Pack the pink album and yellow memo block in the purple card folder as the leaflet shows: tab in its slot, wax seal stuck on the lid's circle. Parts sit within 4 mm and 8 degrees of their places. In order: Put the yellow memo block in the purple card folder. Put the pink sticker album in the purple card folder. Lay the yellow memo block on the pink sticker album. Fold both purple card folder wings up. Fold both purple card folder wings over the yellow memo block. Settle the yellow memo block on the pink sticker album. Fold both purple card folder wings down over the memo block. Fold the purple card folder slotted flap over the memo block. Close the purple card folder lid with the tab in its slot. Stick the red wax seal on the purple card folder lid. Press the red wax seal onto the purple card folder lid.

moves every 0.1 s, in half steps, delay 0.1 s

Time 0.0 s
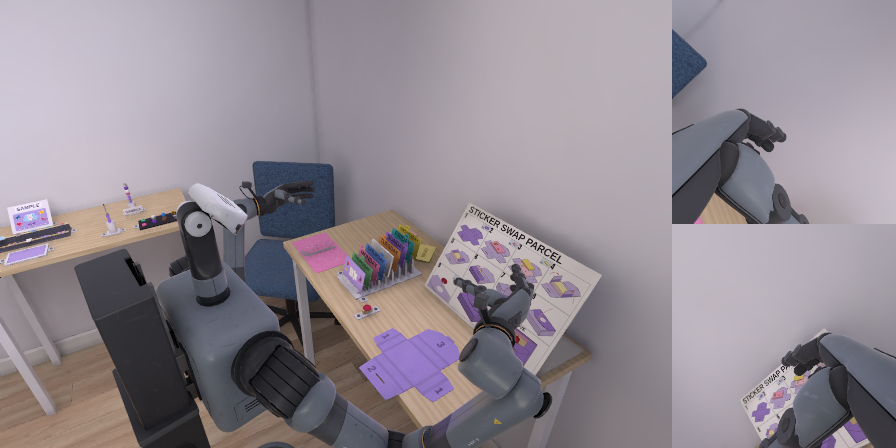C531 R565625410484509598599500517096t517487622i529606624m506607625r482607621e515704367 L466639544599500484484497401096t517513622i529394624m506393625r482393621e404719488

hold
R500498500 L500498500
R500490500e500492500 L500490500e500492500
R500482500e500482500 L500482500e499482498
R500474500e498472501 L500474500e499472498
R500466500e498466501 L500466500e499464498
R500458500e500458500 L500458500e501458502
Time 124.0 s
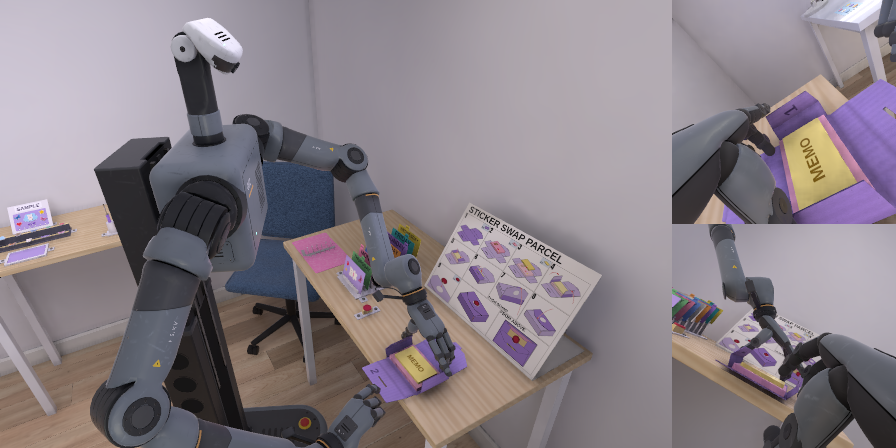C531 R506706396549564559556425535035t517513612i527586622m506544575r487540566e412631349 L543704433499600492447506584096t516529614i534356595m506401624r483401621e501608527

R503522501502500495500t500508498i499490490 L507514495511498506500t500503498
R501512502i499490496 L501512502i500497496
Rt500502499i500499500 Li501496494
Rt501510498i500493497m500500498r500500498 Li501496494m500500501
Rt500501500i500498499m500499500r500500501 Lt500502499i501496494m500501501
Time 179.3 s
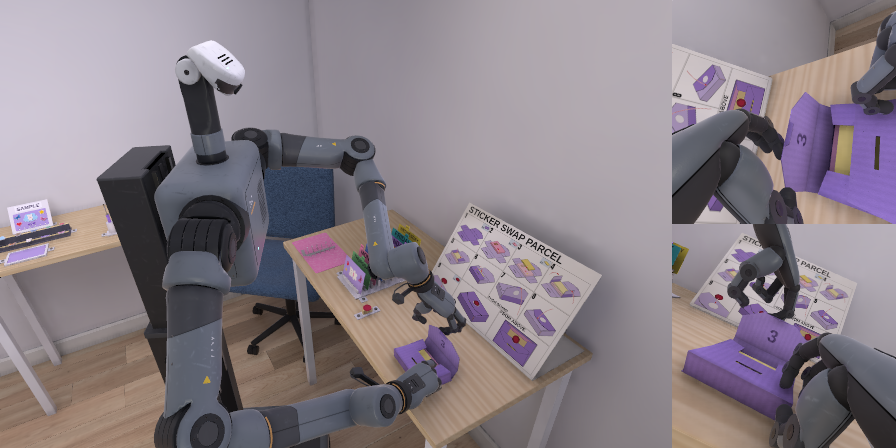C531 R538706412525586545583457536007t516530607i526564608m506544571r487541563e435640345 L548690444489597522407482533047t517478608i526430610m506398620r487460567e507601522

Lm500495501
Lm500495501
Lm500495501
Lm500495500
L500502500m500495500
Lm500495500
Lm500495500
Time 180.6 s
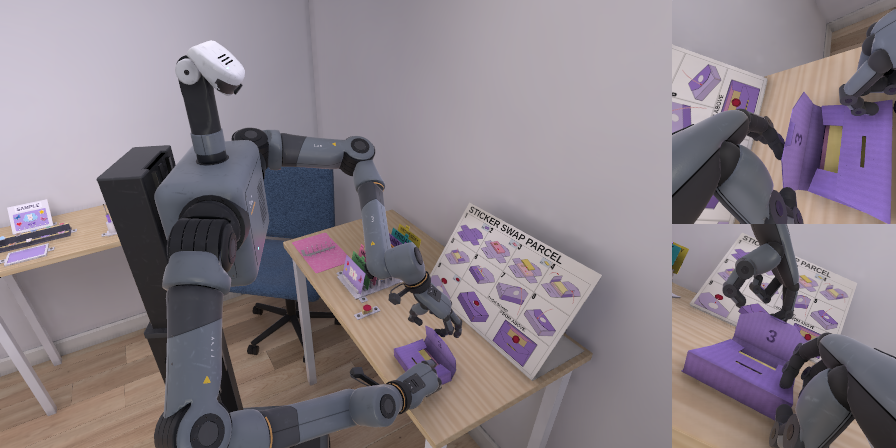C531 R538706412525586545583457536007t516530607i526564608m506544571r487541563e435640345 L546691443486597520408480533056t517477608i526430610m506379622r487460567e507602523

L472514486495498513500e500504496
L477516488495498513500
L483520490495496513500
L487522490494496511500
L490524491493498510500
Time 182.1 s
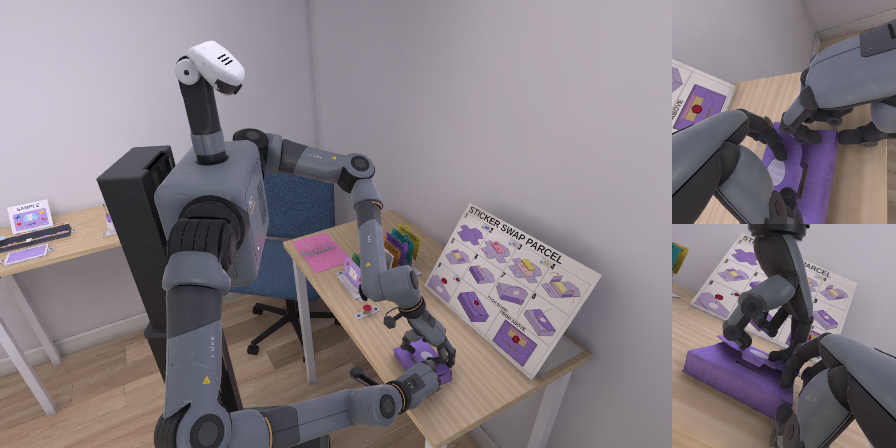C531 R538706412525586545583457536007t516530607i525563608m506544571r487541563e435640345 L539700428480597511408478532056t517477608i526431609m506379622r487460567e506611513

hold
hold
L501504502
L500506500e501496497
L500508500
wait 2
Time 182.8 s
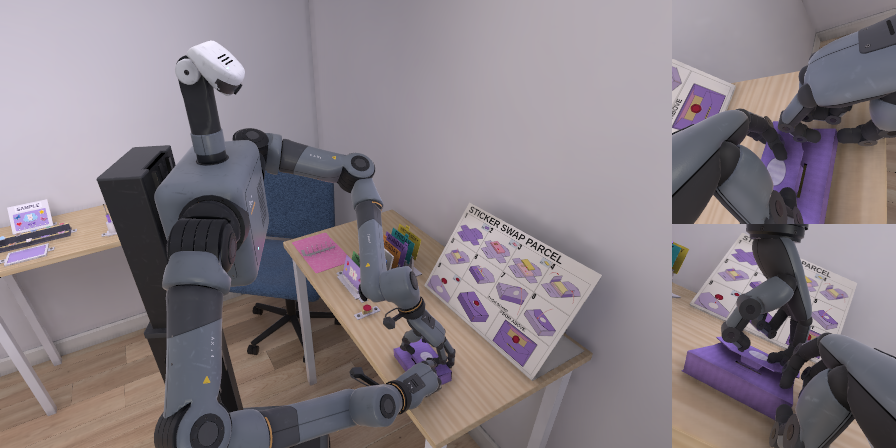C531 R538706412525586545583457536007t516530607i525563608m506544571r487541563e435640345 L539700429480597511408478532056t517477608i526431609m506379622r487460567e506611513

hold
L500504500
L499504498
L499506498
L502506499
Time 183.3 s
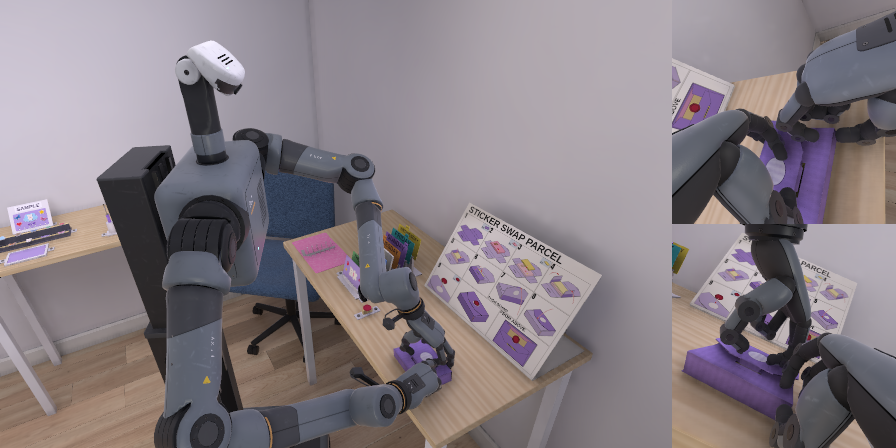C531 R538706412525586545583457536007t516531607i525563608m506544571r487541563e435640345 L539701428480597511408478532056t517477608i526431609m506379622r487460567e506611513

L502510499
L500512500
L500510500
hold
hold
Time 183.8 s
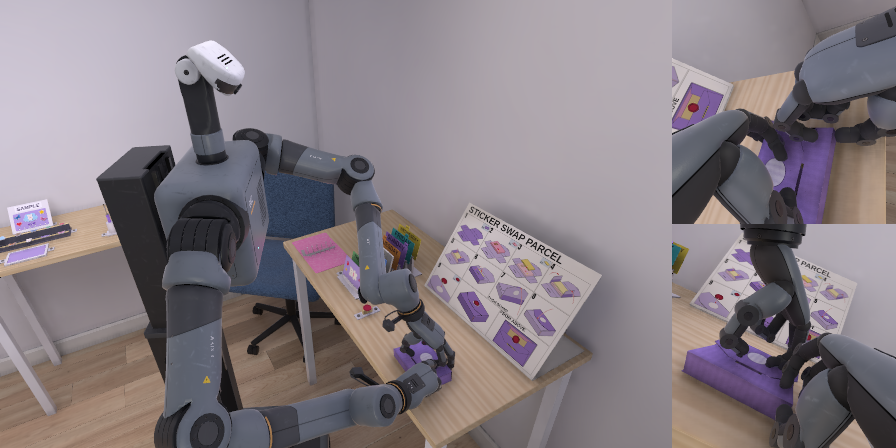C531 R538706412525586545583457536007t516531607i525563608m506544571r487541563e435640345 L539702428481598510408479532055t517477608i526432608m506379622r487460567e505612513

L501500502
L501494502
L505486502
L507482501
L505488502
hold
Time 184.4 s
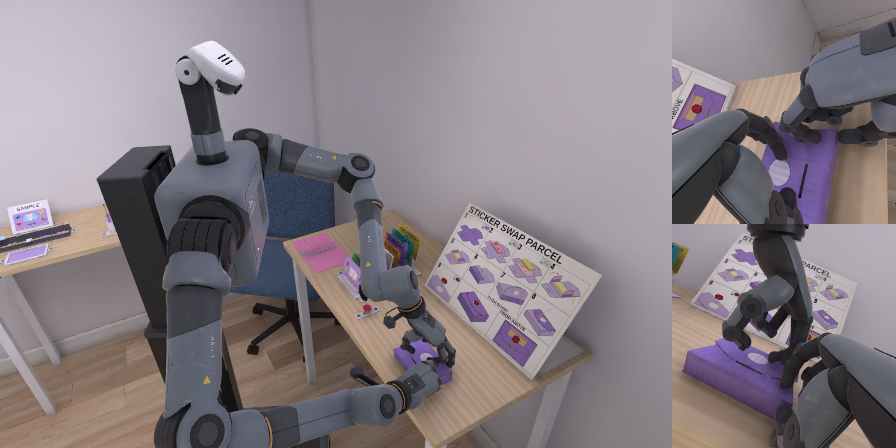C531 R538706412525586545583457536007t516531607i525563608m506544571r487541563e435640345 L539699429480597511408478532056t517477608i526431609m506379622r487460567e506611513

L502500499
hold
hold
hold
R495492493 L502486504
R491476491 L503470507
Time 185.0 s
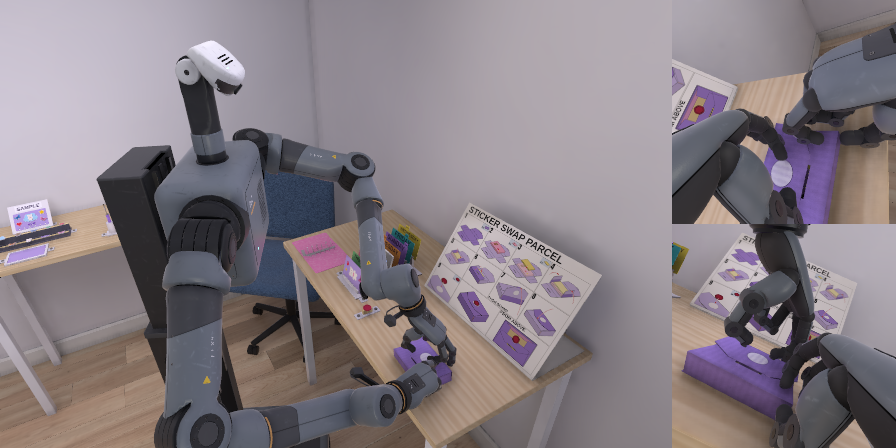C531 R538705412525586545583457536006t517531607i525563608m506544571r487541563e435640345 L539698429480597511408478532056t517477608i526431609m506379622r487460567e506610514

R493476494 L501462508e506472515
Rt501502499i500498499m500500499r500500499 L499466507
Rt500497501i500501501m500500504r500500504 L500478504
hold
hold
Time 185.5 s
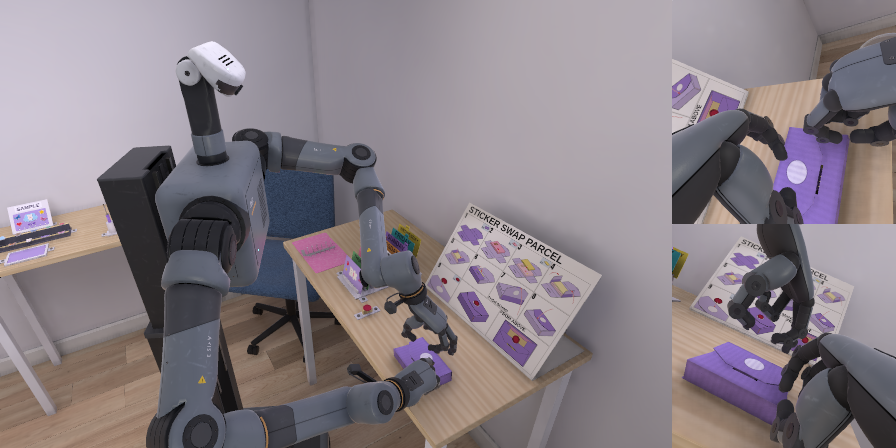C531 R536702411525586544583458537002t518534606i525560608m506544573r487540565e434638342 L540691430480597511408478532056t517477608i526431609m506379622r487460567e507605517

Rr500500501
hold
L498498501
hold
hold
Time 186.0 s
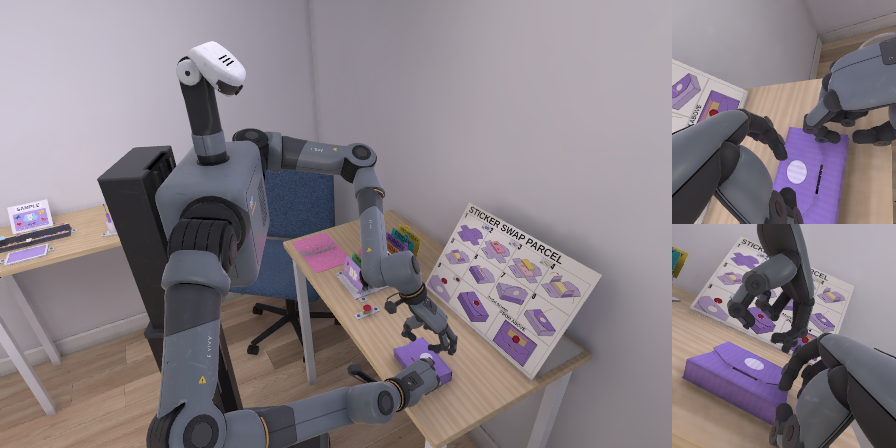C531 R536702411525586544583458537005t517531607i525561609m506544575r487541567e434637342 L540691430480597511408478532056t517477608i526431609m506379622r487460567e507605517

hold
hold
L499500503
L499498503
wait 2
R499498498i500501500 L497500503500502500500i500499500m500506501
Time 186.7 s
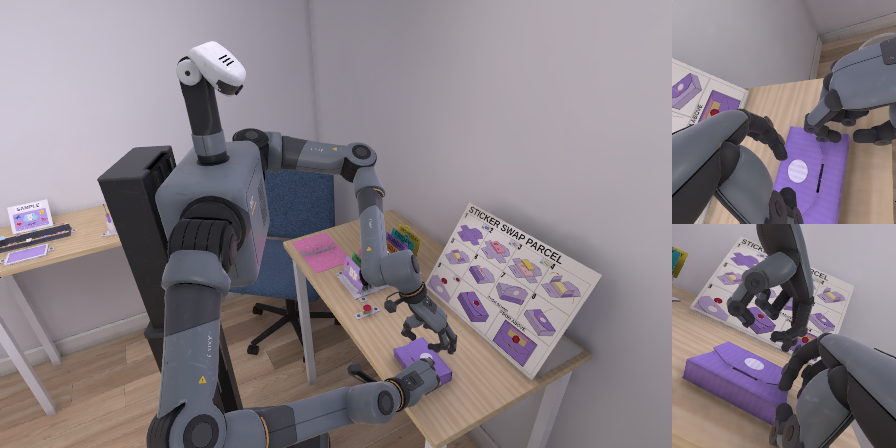C531 R537702411525586544583458537005t517531607i525561609m506544575r487541567e434638342 L540690431480597511408478532056t517477608i526431609m506379622r487460567e507605517

R496490486500498496500t500494501i501506500 L487504525497508499500t500504499i501495500m500555493
R492482473500496489500t500492500i501509500 L476506550496514495500m500575459
R491478469499494487500t500493500 L468508562495518493500t500503500i500497500m500559451
R491478469499492487500 L467508563494518496500
R492478466499492487500 L469508559494518496500e479488571
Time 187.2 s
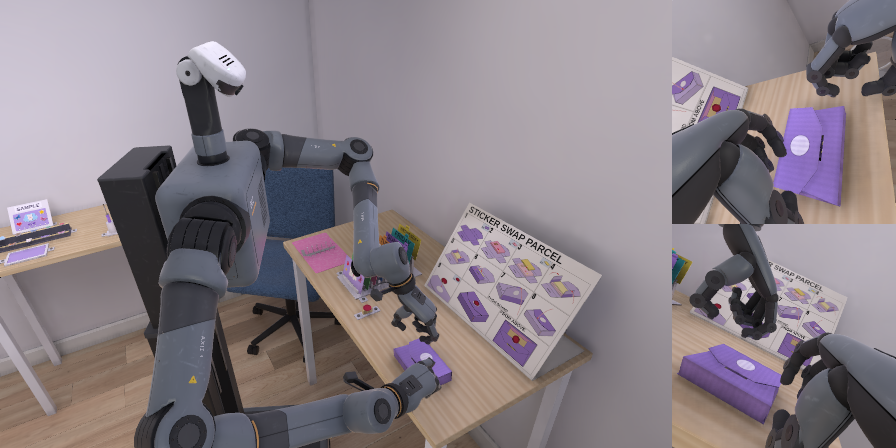C531 R535698405529585545578452540016t517524607i526569609m506544575r487541567e430635340 L535692441485598510411482543024t517481607i526426609m506455582r487460567e505604528

R492480466499494487500 L471508559496518495500
R492478466498494486500 L471508559496518495500m500500499
R490478467499494487500 L470508561496518495500
R491478469499494487500 L469508564494518496500
R493478468499492487500 L470508561494518496500
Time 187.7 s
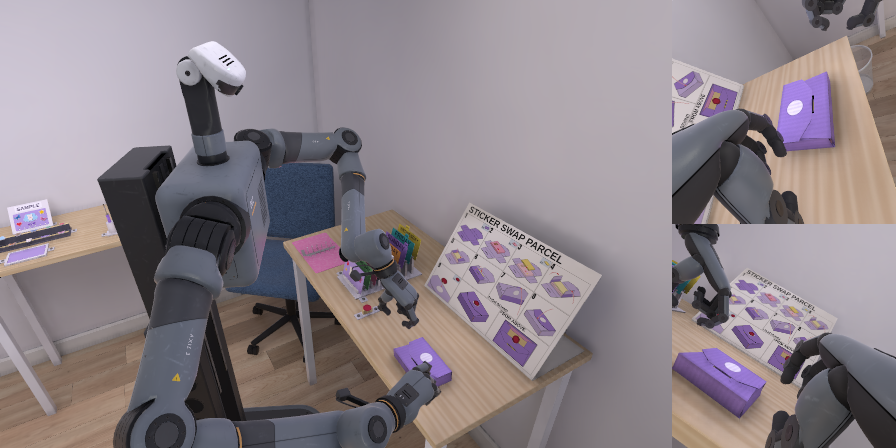C531 R533692396537581545569444545017t517523607i526570609m506544575r487541567e425631338 L527693457491599507419489558023t517481608i526426609m506456575r487460567e498603547

R492480466499492487500 L470508561496518495500
R492480466499494487500 L469508559496518495500e454488555
R492478466498494486500 L470508561496518495500e453484551
R492478466499494487500 L470508561494518496500
R493478468499492487500 L470508561494518496500
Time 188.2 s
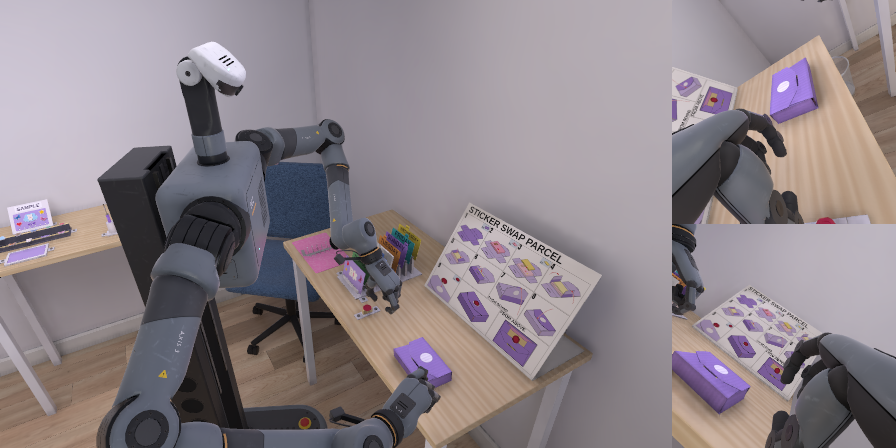C531 R531686387544577547558436550017t517523607i526570609m506544575r487541567e421627336 L520695474497600503430496571023t517481608i526426609m506456575r487460567e485600563

R493482470499494487500 L472508556496518495500
R496488482499496492500 L483506536497512497500
hold
R501500497
hold
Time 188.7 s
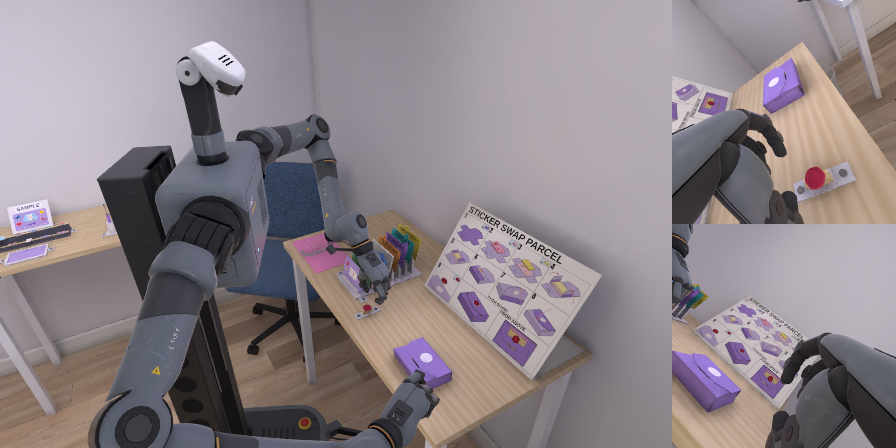C531 R530682382547574548552433553017t517523607i526570609m506544575r487541567e420624335 L515697483500600500438500579023t517481608i526426609m506456575r487460567e474598572

hold
hold
R499500503
R499500503
hold
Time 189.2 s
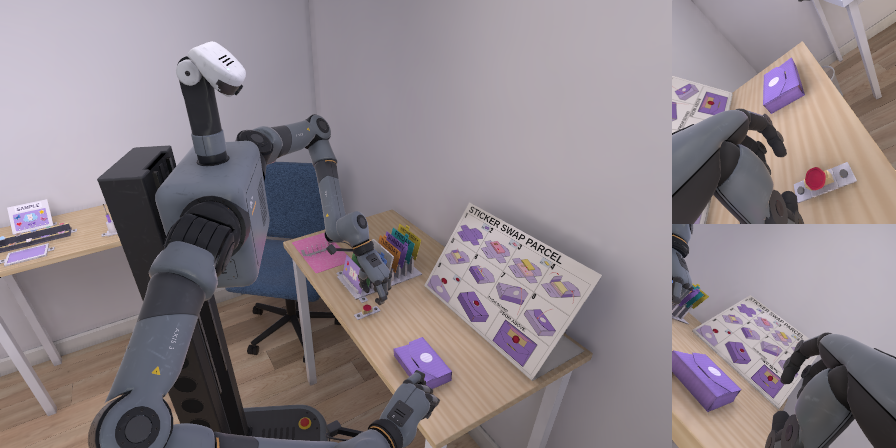C531 R530682382547574548552433553017t517523607i526570609m506544575r487541567e420624335 L515697483500600500438500578023t517481608i526426609m506456575r487460567e475598572

hold
L485520491
L473538484
L479540487
L491532495
L498520501502498499500
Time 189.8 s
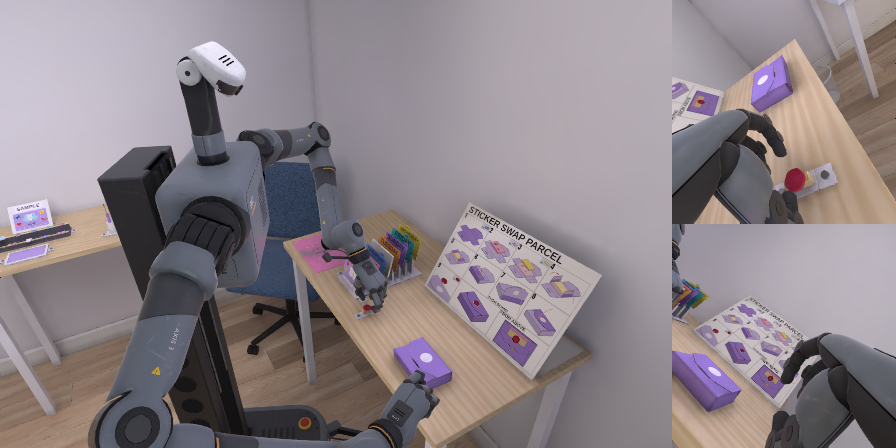C531 R530682383547574548552433553017t517523607i526570609m506544575r487541567e420624335 L512703481500600500438500578023t517481608i526426609m506456575r487460567e474605571

hold
L500500500
hold
Lt500497500i500503500
Lt500495500i500505500
hold
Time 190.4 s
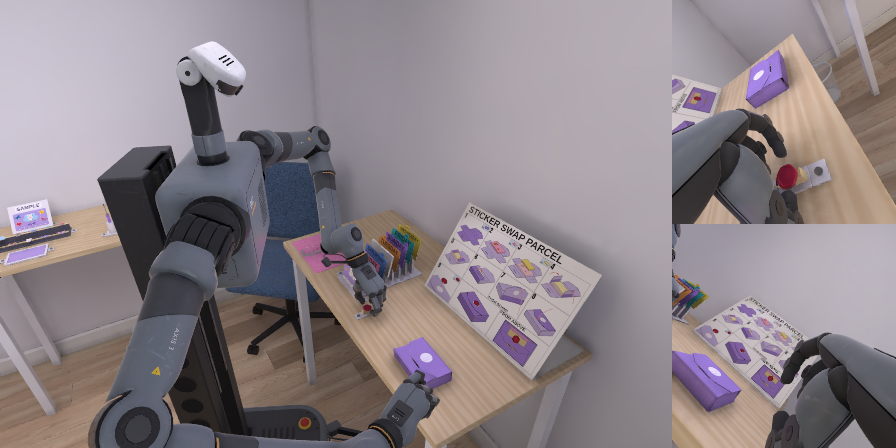C531 R530682383547574548552433553017t517523607i526570609m506544575r487541567e420624335 L511705481500600501437500578021t517480608i526428609m506456575r487460567e474607571

Lt500497500i500505500
Li500505500
Lt500498500i500505500
Lt500498500i500505500
Lt500497500i500505500
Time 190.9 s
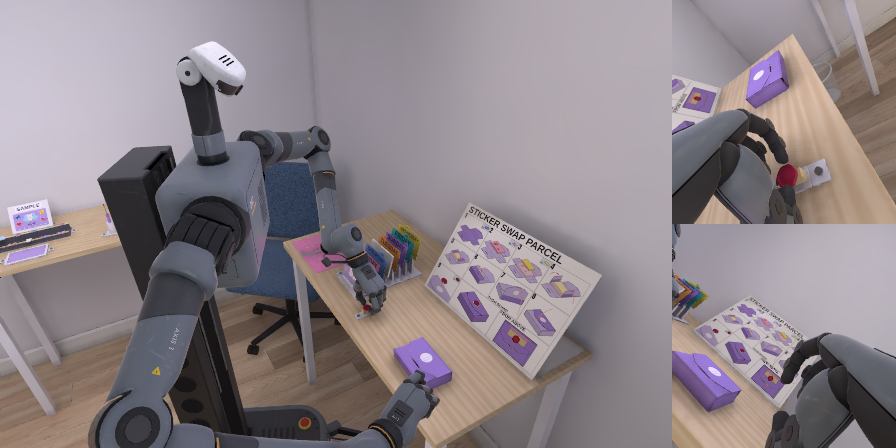C531 R530682383547574548552433553017t517523607i526570609m506544575r487541567e420624335 L511705481500600501437500578013t517475608i526436609m506456575r487460567e474607571

Lt500497500i500505500
Lt500500499i500501499
Lt500498498i500502498m500500498r500500498
Lt501497498i500503498m500500497r500500497
Li500504499m500500497
Lm500500497r500500497
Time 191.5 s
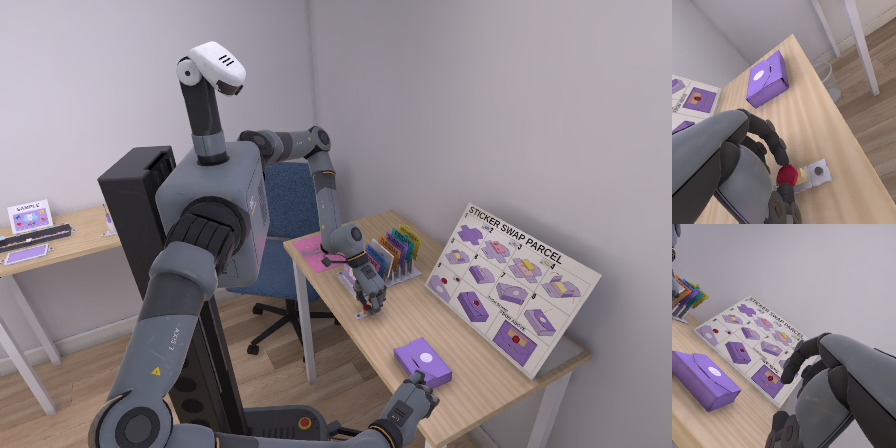C531 R530682383547574548552433553017t517523607i526570609m506544575r487541567e420624335 L511705481500600501437500578010t517473607i525437609m506456573r487460564e474607571

Lm500500497r500500497
Lt500498499m500500497r500500497
Lm500500497r500500497
Lm500500497r500499498
L500496500m500500497r500499498
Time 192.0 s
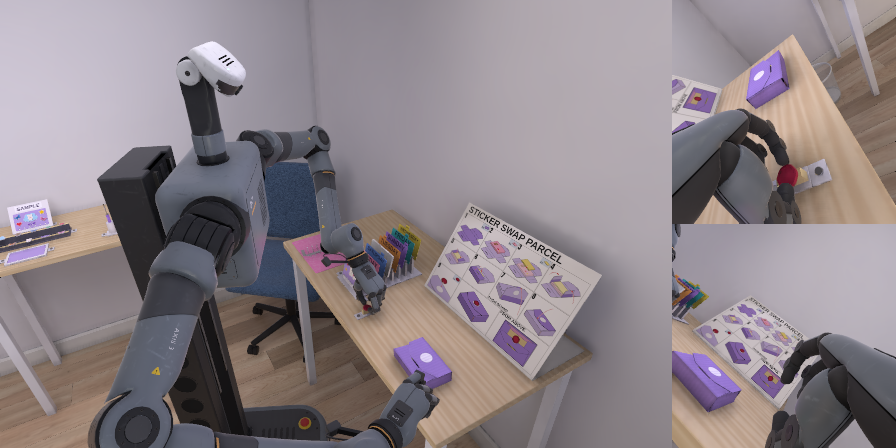C531 R530682383547574548552433553017t517523607i526570609m506544575r487541567e420624335 L511705481500600501437500578010t517473608i525437609m506456568r487460560e474607571

L503484497
L511462486e517472495
L522448471500502500500t501499499i500503498r500499500e533460485
L540462447500504500500t501500499m500500501r500500501e553476466
L556486425m500500502r500500502e569500443
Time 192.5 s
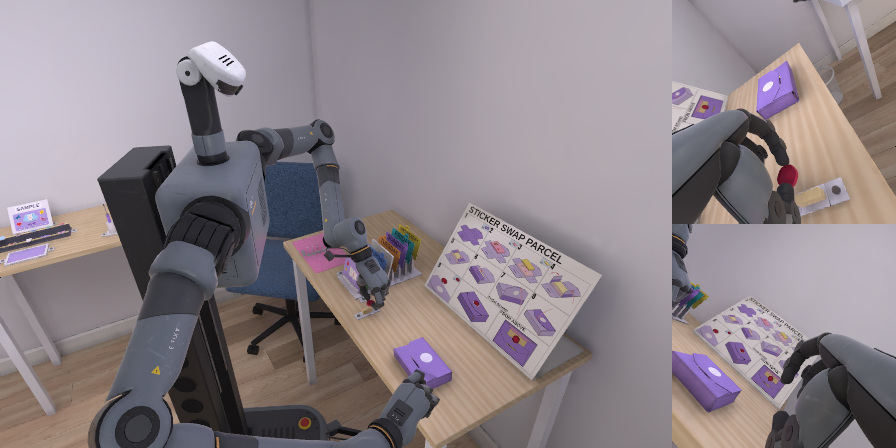C531 R530682383547574548552433553017t517523607i526570609m506544575r487541567e420624335 L515697477500600500438500578009t517473608i525437609m506456566r487458558e477602570

L563498415500504500500e574506430
L565496414e569504424
L563496415499504498500e561502421
L563496415499504498500t500498500m500500501
L563496415499504498500i500503499
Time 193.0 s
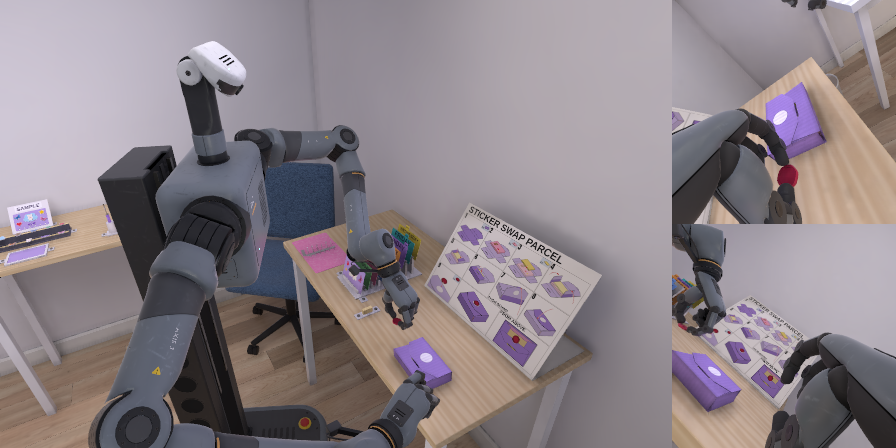C531 R530682382547574548552433553017t517523607i526570609m506544575r487541567e420624335 L531696454500600500441500581010t518473607i525438609m506456568r487459560e496602551

L563496415t500497499i500504499m500500499r500500499
L564498417499504498500t500496498i499505498
L559498421m500500498r500499498
L535496452m500500498
L511498484
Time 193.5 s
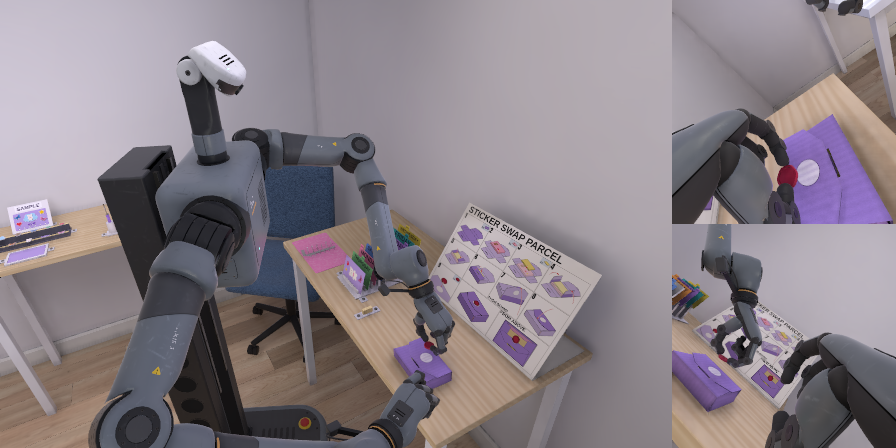C531 R530682382547574548552433553017t517523607i526570609m506544575r487541567e420624335 L547696431500600500444500583009t517473608i525438609m506456567r487458559e506601526

Lt501497499
Lt502498499i500504499m500500501r500501501
Lm500500502r500501502
Lt501498499
L494508496m500500502
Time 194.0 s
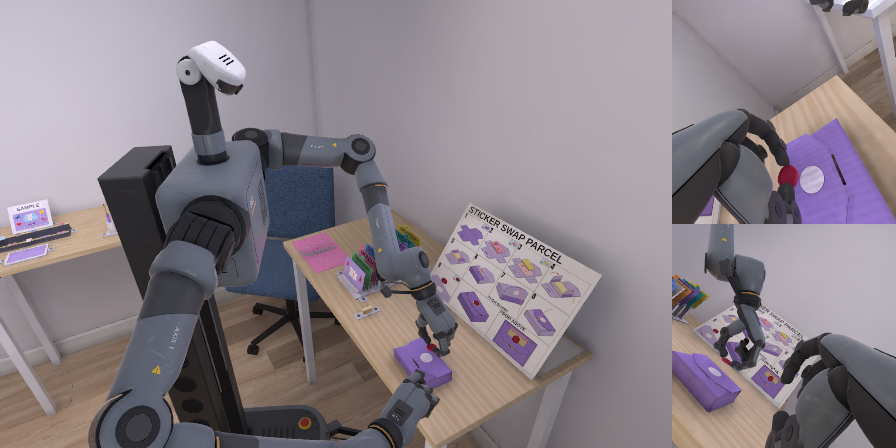C531 R530682383547574548552433553017t517523607i526570609m506544575r487541567e420624335 L548696431501600500443500582009t518473608i525438610m506456567r487459560e507601524

L482524493e498518495
L480532494e497526493
L488528497e496528495
L496518500e498516496
L500508500e499506498
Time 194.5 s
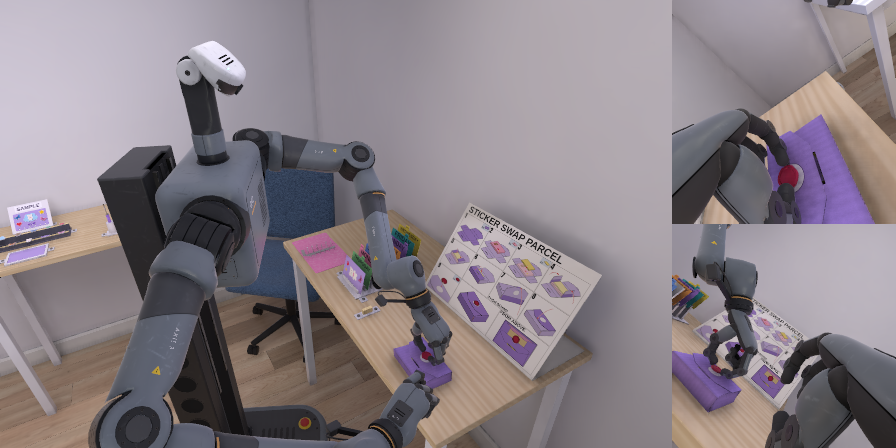C531 R530682383547574548552433553017t517523607i526570609m506544575r487541567e420624335 L545702430501600500443500582009t517473608i525438610m506456568r487459560e506606523

L500502500500502500500e500502500
Le500502500
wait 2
Lt500499499i500502499
Lt500499500i500501500
Lt500501500i500499500
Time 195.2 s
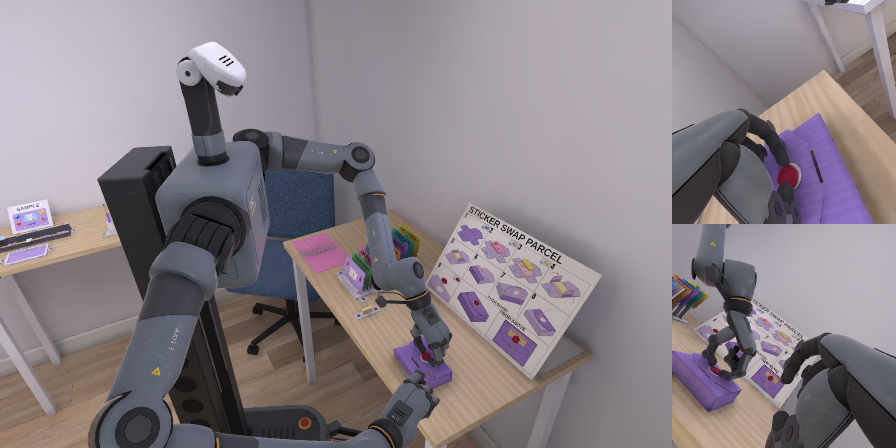C531 R530682382547574548552433553017t517523607i526570609m506544575r487541567e420624335 L545702430501600500444500583009t517473608i525438610m506456568r487459560e506606522

Lt500502500i500498500
Lt500503500i500497500
Lt500504500i500496500
Lt500504500i500494500m500500502r500501502
Lt500501500m500500504r500501504
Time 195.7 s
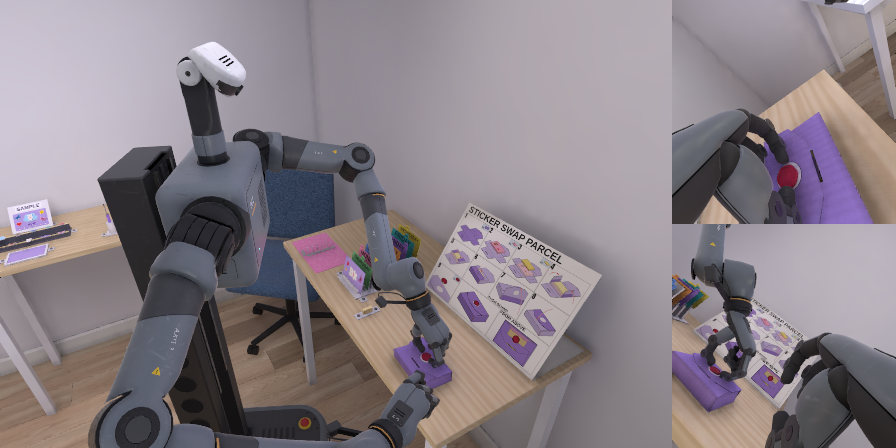C531 R530682382547574548552433553017t517523607i526570609m506544575r487541567e420624335 L545702430500600500444500583015t517477608i526434610m506456568r487459560e506607522

Lm500500505r500501505
Li500499499m500500504r500500504
L500498500
hold
L502492499497500499500m500500501r500500501
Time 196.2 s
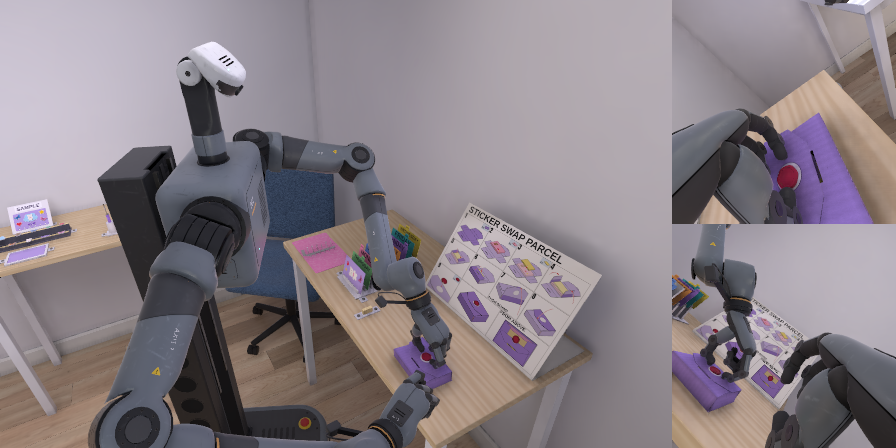C531 R530682382547574548552433553017t517523607i526570609m506544575r487541567e420624335 L545702430501600500444500583017t517477608i526430609m506456574r487460566e506606522

L503482497494500496500
L502480490487500490500
L503486483478500486500
L503498483476500485500
L506510489479500487500
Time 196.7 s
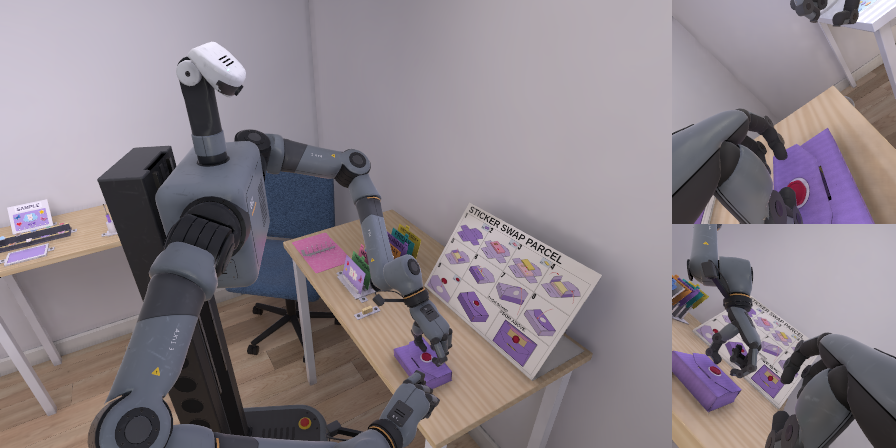C531 R530682382547574548552433553017t517523607i526570609m506544575r487541567e420624335 L546698427508599488445514582017t517477608i526430609m506456575r487460567e503613528

L504516494488500492500
L501518497494500496500
L499512498
hold
Lt501501501
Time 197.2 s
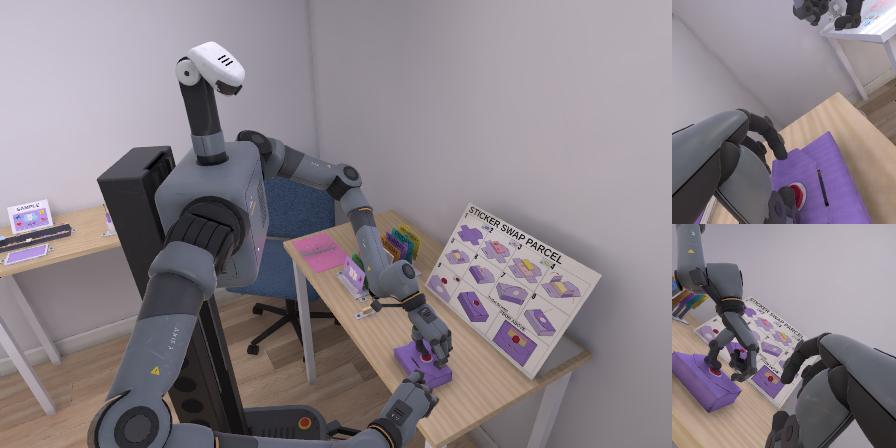C531 R529682383547574548552433553017t517523607i526570609m506544575r487541567e420624335 L546700425513597480446524580017t517476607i526430609m506456575r487460567e497625531

hold
hold
L497482499499496498500
L495456498499492498500
L485448496496482495500
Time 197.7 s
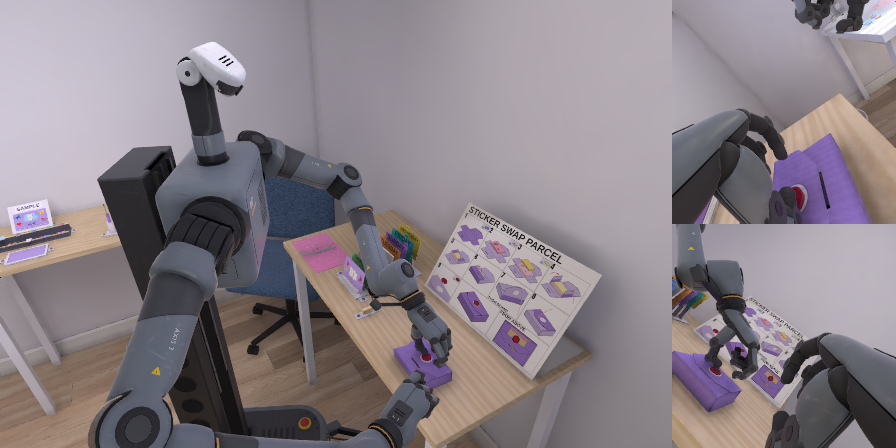C531 R530682383547574548552433553017t517523607i526570609m506544575r487541567e420624335 L546698425514597480444524579017t518477608i526430609m506456575r487460567e497625532

L472456497494474492500e476528519
L469464499493470490500e469540514
L470468496493468488500e469544505
L472472495493468488500
L472472495493468490500
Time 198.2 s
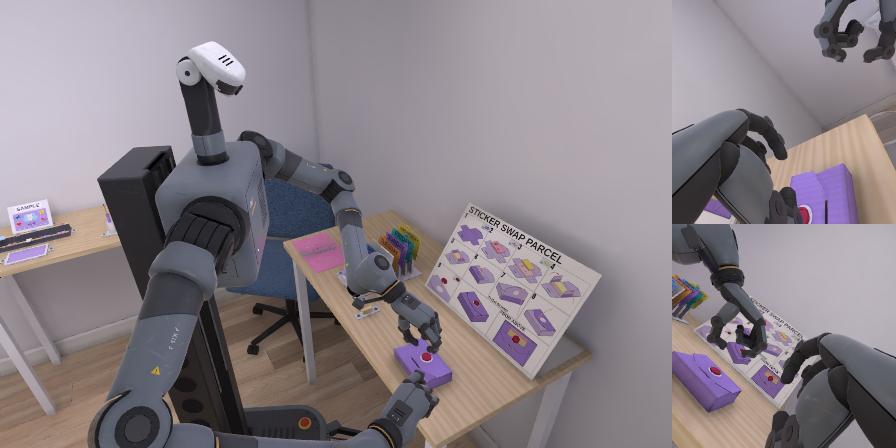C531 R530682383547574548552433553017t517523607i526570609m506544575r487541567e420624335 L540687424527594480429533561017t518477608i526430609m506456575r487460567e491631536

L469472494493468490500
L469470494493468490500
L470472496495468489500
L472472495495470489500e485528467
L471472493493470490500e486526463
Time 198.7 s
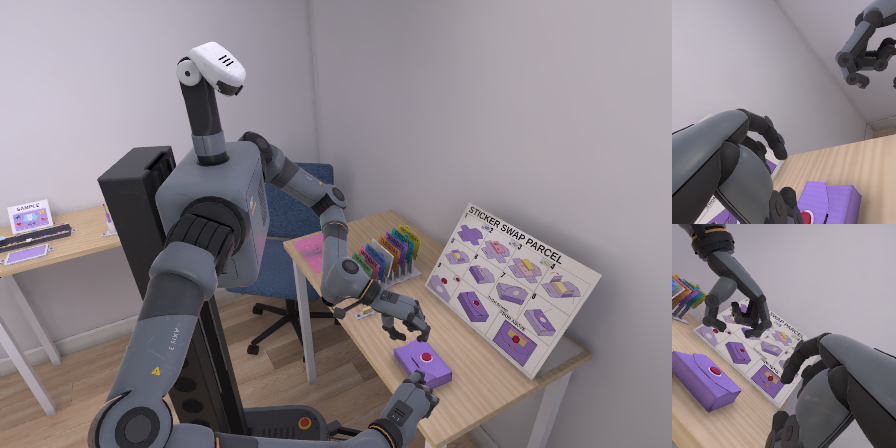C531 R530682383547574548552433553017t517523607i526570609m506544575r487541567e420624335 L532679424541590484417544535017t518477608i526430609m506456575r487460567e484642531

L473474494493470490500e485524461
L481484497497482493500
hold
hold
hold
